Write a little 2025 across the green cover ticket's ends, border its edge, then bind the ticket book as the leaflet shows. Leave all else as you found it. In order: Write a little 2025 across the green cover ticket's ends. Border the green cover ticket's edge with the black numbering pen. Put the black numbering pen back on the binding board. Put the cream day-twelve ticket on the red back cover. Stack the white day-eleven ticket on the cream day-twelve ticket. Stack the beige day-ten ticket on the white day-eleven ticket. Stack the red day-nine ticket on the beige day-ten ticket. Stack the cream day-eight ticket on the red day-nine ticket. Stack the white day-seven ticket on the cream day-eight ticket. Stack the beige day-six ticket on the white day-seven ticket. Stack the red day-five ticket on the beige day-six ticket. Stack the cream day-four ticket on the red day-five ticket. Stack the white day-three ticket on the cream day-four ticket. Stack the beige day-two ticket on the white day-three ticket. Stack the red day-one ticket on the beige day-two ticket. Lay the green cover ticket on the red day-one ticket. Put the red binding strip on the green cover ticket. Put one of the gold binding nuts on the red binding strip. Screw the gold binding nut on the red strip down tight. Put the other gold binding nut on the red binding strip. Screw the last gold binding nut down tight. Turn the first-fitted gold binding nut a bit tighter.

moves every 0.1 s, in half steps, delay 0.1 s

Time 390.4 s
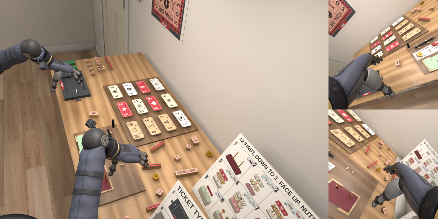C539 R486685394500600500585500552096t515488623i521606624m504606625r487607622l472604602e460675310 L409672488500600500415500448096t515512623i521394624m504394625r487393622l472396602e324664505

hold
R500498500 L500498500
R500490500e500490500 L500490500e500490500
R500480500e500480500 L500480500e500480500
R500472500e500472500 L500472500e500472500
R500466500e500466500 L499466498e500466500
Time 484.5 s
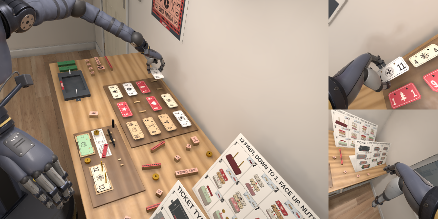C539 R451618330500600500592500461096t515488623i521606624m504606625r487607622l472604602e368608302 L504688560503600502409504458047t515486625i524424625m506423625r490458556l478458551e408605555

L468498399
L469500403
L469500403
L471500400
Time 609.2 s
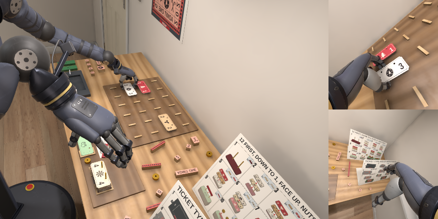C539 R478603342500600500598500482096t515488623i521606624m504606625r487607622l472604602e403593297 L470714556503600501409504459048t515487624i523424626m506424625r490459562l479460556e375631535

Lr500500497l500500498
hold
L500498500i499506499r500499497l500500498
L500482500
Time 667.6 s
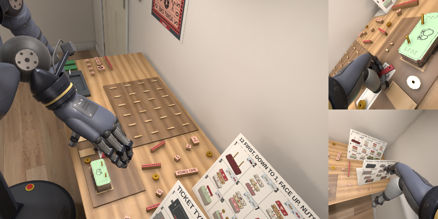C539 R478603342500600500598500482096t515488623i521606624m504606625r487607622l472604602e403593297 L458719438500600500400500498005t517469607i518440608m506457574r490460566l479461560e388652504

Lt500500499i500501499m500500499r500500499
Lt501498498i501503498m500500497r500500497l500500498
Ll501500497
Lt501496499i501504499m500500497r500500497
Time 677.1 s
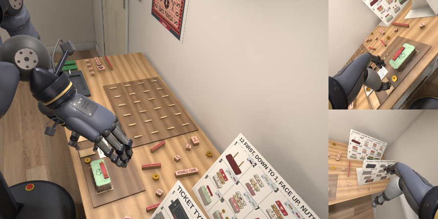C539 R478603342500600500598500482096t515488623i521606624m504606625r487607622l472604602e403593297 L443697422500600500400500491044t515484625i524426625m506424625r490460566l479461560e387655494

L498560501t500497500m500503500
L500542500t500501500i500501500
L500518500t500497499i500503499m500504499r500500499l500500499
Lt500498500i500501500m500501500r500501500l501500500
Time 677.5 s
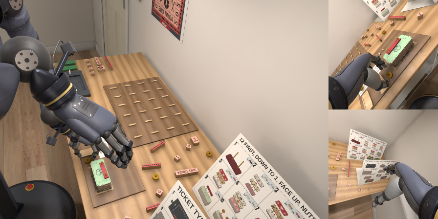C539 R478603342500600500598500482096t515488623i521606624m504606625r487607622l472604602e403593297 L443706422499600500400499491038t515480624i524428625m506428625r490460566l479461559e385656494

Lt500496500i500502500m500502500r500500499
Lt499500500i500499500m500499500r500500501l500500501
Lt500501500i500499500
hold
L501500502
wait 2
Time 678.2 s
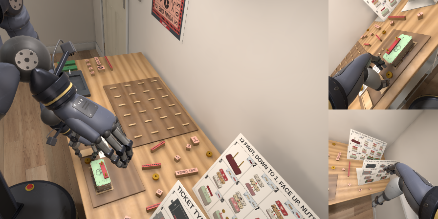C539 R478603342500600500598500482096t515488623i521606624m504606625r487607622l472604602e403593297 L443706422500600500400500491036t515479624i524428625m506428625r490460567l478461560e385656494

hold
L500516500
L500532500
L500534500e502500499
L500528500e504500501
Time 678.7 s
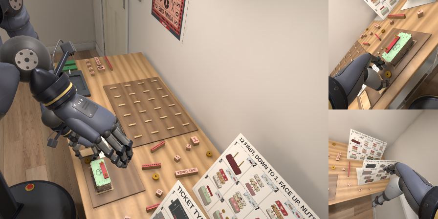C539 R478603342500600500598500482096t515488623i521606624m504606625r487607622l472604602e403593297 L443711422499600500400499491036t515479624i524428625m506428625r490460567l478461560e385656494

L500516500
L500506500
hold
hold
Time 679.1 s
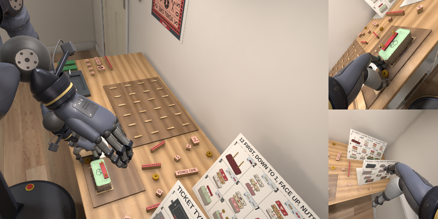C539 R478603342500600500598500482096t515488623i521606624m504606625r487607622l472604602e403593297 L443714422500600500400500491036t515479624i524428625m506428625r490460567l478461560e385656494

Lt500496500i500504500m500504500
Lt500495500
Li500505500m500504500
Lt500496500i500505500m500504500
Lt500496500m500504500
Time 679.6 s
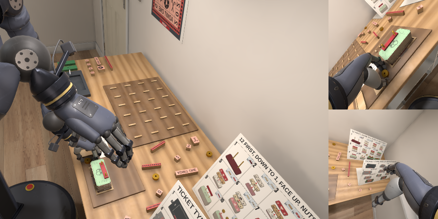C539 R478603342500600500598500482096t515488623i521606624m504606625r487607622l472604602e403593297 L443714422500600500400500491027t515474624i524433625m506432625r490460567l478461560e385656494

Li500504500m500504500
Lt499500500i500501500m501500500
Lt500494498i499503499m500502499r500500499l501500499
Lt501486496i499507498m500505498r500500497l501500497
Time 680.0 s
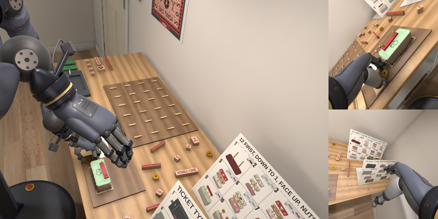C539 R478603342500600500598500482096t515488623i521606624m504606625r487607622l472604602e403593297 L443714422500600500400500491021t515472624i524436625m506435625r490460567l478461560e385656494

Lt502481494i499509497m499509497
Li499510497r500500497l501500497
Li498511497r500500497l501500497
Lt501491498i499508498m500503499r500500497
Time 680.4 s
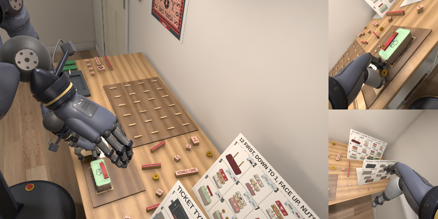C539 R478603342500600500598500482096t515488623i521606624m504606625r487607622l472604602e403593297 L443714422500600500400500491016t515468623i524436625m506438624r490460563l479461557e385656494

Lr500500497l500500498
Lt501492498i499507498m500502499r500500497l500500498
Lt501493498i499505498m500501499l500500498
L499500498i499505499m500501500r500499497l500499498e532490512
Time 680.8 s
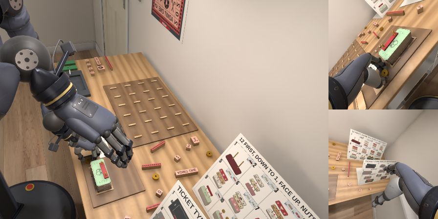C539 R478603342500600500598500482096t515488623i521606624m504606625r487607622l472604602e403593297 L443714422500600500400500491017t515469624i524437625m506438624r490460560l479461554e385656494

Lt501494499e566480523
Lt501493499l500499499e578474523
L501500502t501493498i499506498r499499499l500499499e576470517
Lt501491498i499507498m500503499e574468512
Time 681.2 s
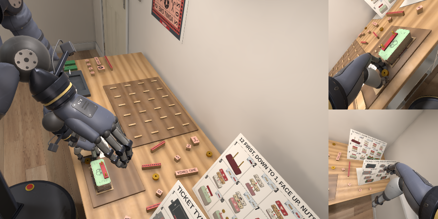C539 R478603342500600500598500482096t515488623i521606624m504606625r487607622l472604602e403593297 L443714422500600500400500491017t515470624i524437625m506438625r491459557l479460552e400651498

Lt501492498i499506498r499499499l500499499e574466505
Lr500498499e572464500
Lt501493499m500502500e570462494
Li499505499r500499500e568460488
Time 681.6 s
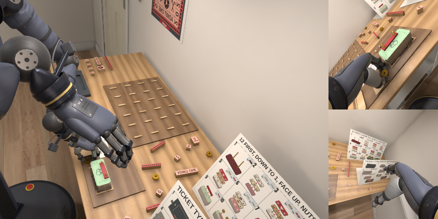C539 R478603342500600500598500482096t515488623i521606624m504606625r487607622l472604602e403593297 L443714422500600500400500491017t515470624i524437625m506438624r490458556l478459551e416643498

Lt501495499i499504499m501500500r500500501l500500501e566458483
Lr500501502l501501502e564456477
Lt501496499i499503499r500501503l501501503e560454472
Lt501497499e558454467
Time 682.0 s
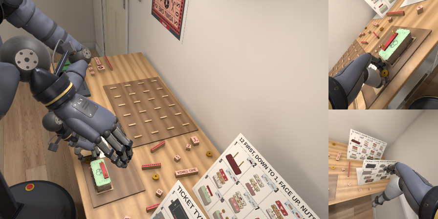C539 R478603342500600500598500482096t515488623i521606624m504606625r487607622l472604602e403593297 L443714422500600500400500491018t515470624i524437625m507438625r490458558l478459552e430634493

L499500498r500501502l500500502e554452462
L499500498500502500500r500501502l500500502e552450456
Lt501495499i500504499e548450451
L500484500t501494499e535456468
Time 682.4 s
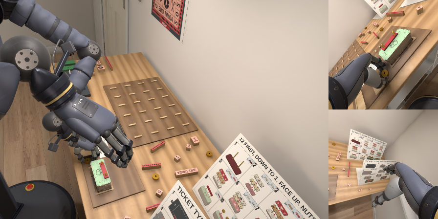C539 R478603342500600500598500482096t515488623i521606624m504606625r487607622l472604602e403593297 L443714422500600499400500492018t515471624i523437625m507438625r490459561l478460555e441623484

L500462500t501493498i500505499m499502499r500499499l500500499e523466492
L500436500r500499498l500500498e519466510
L500414500501498502500t501494499e521458516
L506408498500486500500e520460508
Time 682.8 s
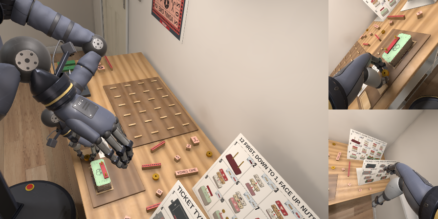C539 R478603342500600500598500482096t515488623i521606624m504606625r487607622l472604602e403593297 L443703422500600500400500492017t515470624i524437626m506438624r490458560l478460554e446614485

L514416491500470500500t501493499r500500499e513476493
L524444483501452502500t501493499l501499499e504500475
L531476478501436502500t501495499i499504499m500501500e494522460
L534496477502430499500t501496499i499503499m501500500e486534450
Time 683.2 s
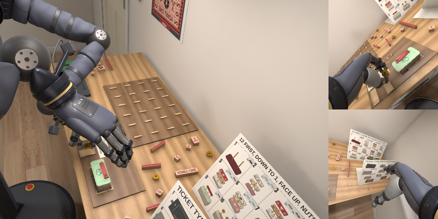C539 R478603342500600500598500482096t515488623i521606624m504606625r487607622l472604602e403593297 L447688419500600499406499465017t515470625i524437626m506438624r490458559l479459553e447614481

L536500476502428499500t501497499r500500501l500501501e484534448
L534500477500428500500t500498499i499502499r500500502l500501502e484532448
L532500478500428500500m500499500r500501503l500501503e484528448
L531504478500434500500t500496499i499503499e484522450
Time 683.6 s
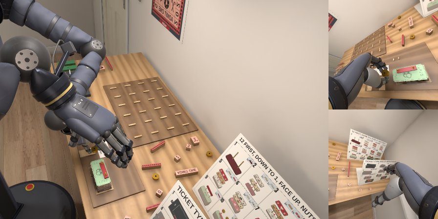C539 R478603342500600500598500482096t515488623i521606624m504606625r487607622l472604602e403593297 L455688414500600500439500421019t515471624i524437625m507438625r490459560l479460554e444620469

L527508482500442500500t501493499i499504499m500501500e486516454
L519520489499460498500t502490498i499506499m499504499r500499498l500500499
L511532494499480498500t502490498r500500497l500499498
L504528499t501492498r500500497
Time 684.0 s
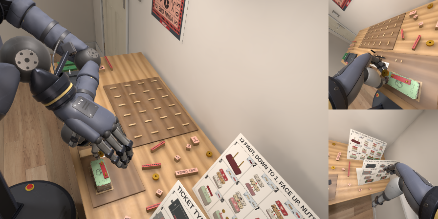C539 R478603342500600500598500482096t515488623i521606624m504606625r487607622l472604602e403593297 L460691411500600500472500404017t515470624i524437626m506438625r490459560l478460555e441624461

Lt501494499i500505499m500502500r500499497l501499498
L500502500t500497499i500504499m501500500r499499499
L500500500500500500500r499499500
Lt500498499i499503499r500500502l500501501
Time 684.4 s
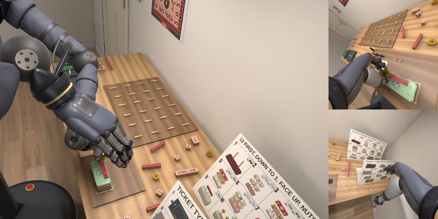C539 R478603342500600500598500482096t515488623i521606624m504606625r487607622l472604602e403593297 L460694411500600500473500404018t515470625i524437626m506438625r490458558l479459553e440625461

Lr500501503l500501502
Li499502499m500499500r500501503l500501503
Lt501496499i500503499m499500500r500501503
Lt501495499r500500501
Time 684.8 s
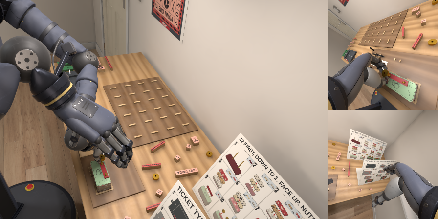C539 R478603342500600500598500482096t515488623i521606624m504606625r487607622l472604602e403593297 L460694411500600500473500404019t515471624i524437626m507437625r490459561l478460555e440625461

Lm500502499
Lt501494499i499504499r500499499l501500499
L498504501r500499498
L498510501l500500498
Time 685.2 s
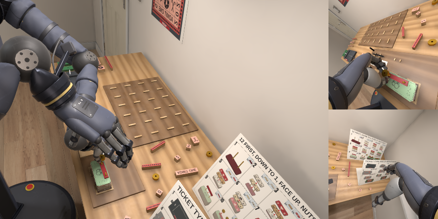C539 R478603342500600500598500482096t515488623i521606624m504606625r487607622l472604602e403593297 L460694411500600500473500404018t515470624i524437626m506438624r490459561l479460556e440625461

L497512499m500501500
L497510499
L498510501t501496499
L499510503
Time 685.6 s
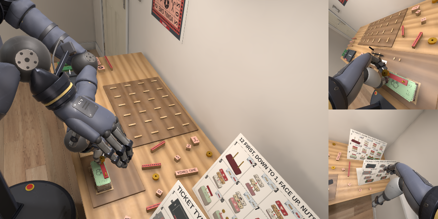C539 R478603342500600500598500482096t515488623i521606624m504606625r487607622l472604602e403593297 L460697411500600500473500404018t515470624i524437626m506438625r490458560l478460554e439626460

L500506500
L500502500l501500501
Lr500500501
hold
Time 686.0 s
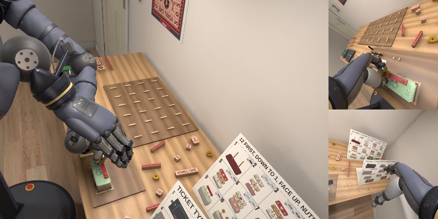C539 R478603342500600500598500482096t515488623i521606624m504606625r487607622l472604602e403593297 L460698411500600500473500404018t515471624i524437626m506438625r490458560l479460555e439626460

hold
L500510500
L500518500
L498512501
hold
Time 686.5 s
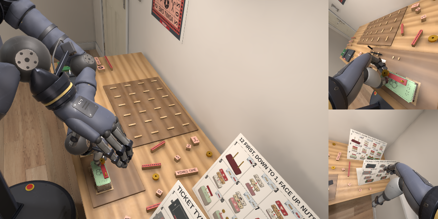C539 R478603342500600500598500482096t515488623i521606624m504606625r487607622l472604602e403593297 L460700411500600500473500404018t515471624i524437626m506438625r490458561l479460555e438627460

hold
L500500500500524500500
L500500500500552500500e516484522
L500500500500576500500
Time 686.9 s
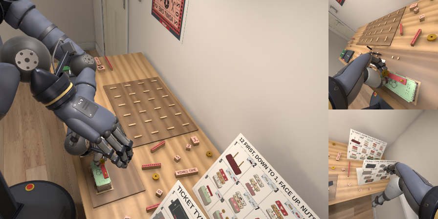C539 R478603342500600500598500482096t515488623i521606624m504606625r487607622l472604602e403593297 L460700411500600500461500408018t516471624i524437626m506438625r490458561l479460555e440625462

L500500500500590500500e529466545
L501500502500596500500
L500500500500598500500t500495499e528454556
L500500500500600500500r500500499
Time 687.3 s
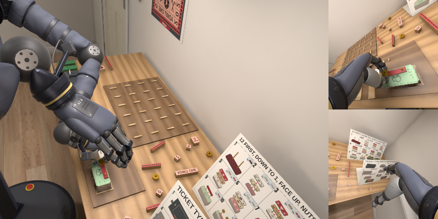C539 R478603342500600500598500482096t515488623i521606624m504606625r487607622l472604602e403593297 L460700411500600500412500453018t516471624i524437626m506438625r490458561l479460555e446617473

L500500500498600501500l500500499e524446555
L500500500498598501500
L500500500500598500500
L500498500500598500500e506462557
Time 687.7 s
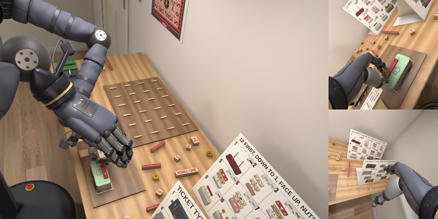C539 R478603342500600500598500482096t515488623i521606624m504606625r487607622l472604602e403593297 L460700411500600500403500526018t516470624i524437626m506438625r490458560l479460554e450606485

L500498500499598503500e501468555
L499500498498598501500
L499500498498598501500
L499500498498600501500t500496499
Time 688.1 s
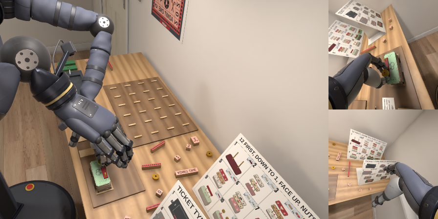C539 R478603342500600500598500482096t515488623i521606624m504606625r487607622l472604602e403593297 L460700411501600500447500585018t516470624i524437626m506438625r490458560l479460554e452596490

L501498497498600501500l500500501
L501498497501598502500r500500501e516460431
L499498498501598502500
L497498499501598502500e501516449
